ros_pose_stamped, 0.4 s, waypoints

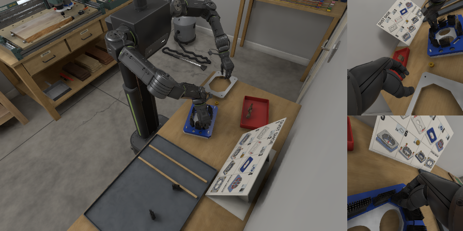R 512 -87 905, 2 4 -100, 82 -57 -1, 8, tips 12 26 105, 20 44 106, 5 48 105, -8 36 47, -18 35 43. L 438 245 1000, 0 0 -100, -86 50 0, 30, tips 13 -18 105, 20 -61 105, 6 -61 105, -9 -33 56, -18 -32 50. Base. Camera 823 -736 1873, -41 48 -78, 80 59 -5
right_pose: {position: {x: 0.5116, y: -0.0874, z: 0.9048}, orientation: {x: -0.887, y: -0.462, z: -0.016, w: 0.013}}
right_gripper: {position: 0.0076}
right_thumb: {thumb_x: 0.0117, thumb_y: 0.0256, thumb_z: 0.1050}
right_index: {index_x: 0.0196, index_y: 0.0439, index_z: 0.1060}
right_middle: {middle_x: 0.0052, middle_y: 0.0476, middle_z: 0.1054}
right_ring: {ring_x: -0.0082, ring_y: 0.0359, ring_z: 0.0470}
right_little: {little_x: -0.0182, little_y: 0.0350, little_z: 0.0427}
left_pose: {position: {x: 0.4381, y: 0.2452, z: 1.0003}, orientation: {x: -0.498, y: 0.867, z: -0.002, w: 0.000}}
left_gripper: {position: 0.0304}
left_thumb: {thumb_x: 0.0129, thumb_y: -0.0179, thumb_z: 0.1045}
left_index: {index_x: 0.0200, index_y: -0.0608, index_z: 0.1052}
left_middle: {middle_x: 0.0056, middle_y: -0.0609, middle_z: 0.1055}
left_ring: {ring_x: -0.0086, ring_y: -0.0334, ring_z: 0.0557}
left_little: {little_x: -0.0180, little_y: -0.0323, little_z: 0.0496}
base: {forward: 0.0000, left: 0.0000, turn_left: 0.000}

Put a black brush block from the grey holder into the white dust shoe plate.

right_pose: {position: {x: 0.5125, y: -0.0874, z: 0.9219}, orientation: {x: -0.887, y: -0.462, z: -0.016, w: 0.013}}
right_gripper: {position: 0.0282}
right_thumb: {thumb_x: 0.0126, thumb_y: 0.0160, thumb_z: 0.1050}
right_index: {index_x: 0.0188, index_y: 0.0611, index_z: 0.1067}
right_middle: {middle_x: 0.0052, middle_y: 0.0597, middle_z: 0.1055}
right_ring: {ring_x: -0.0082, ring_y: 0.0339, ring_z: 0.0500}
right_little: {little_x: -0.0182, little_y: 0.0350, little_z: 0.0437}
left_pose: {position: {x: 0.4382, y: 0.2454, z: 1.0002}, orientation: {x: -0.498, y: 0.867, z: -0.002, w: 0.000}}
left_thumb: {thumb_x: 0.0131, thumb_y: -0.0179, thumb_z: 0.1046}
left_index: {index_x: 0.0200, index_y: -0.0613, index_z: 0.1051}
left_middle: {middle_x: 0.0056, middle_y: -0.0613, middle_z: 0.1055}
left_ring: {ring_x: -0.0087, ring_y: -0.0339, ring_z: 0.0554}
left_little: {little_x: -0.0177, little_y: -0.0323, little_z: 0.0496}
base: {forward: 0.0000, left: -0.0001, turn_left: 0.000}
